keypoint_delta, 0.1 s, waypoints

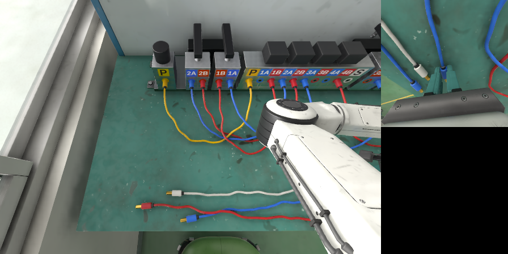R 574 526 51, 23 97 -6, 23 0 97, 15. Base. Head 0 67. Camera 543, 0 92 39, 100 0 0

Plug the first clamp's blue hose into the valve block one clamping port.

R500499500504499515496499485 B500500500 E499499
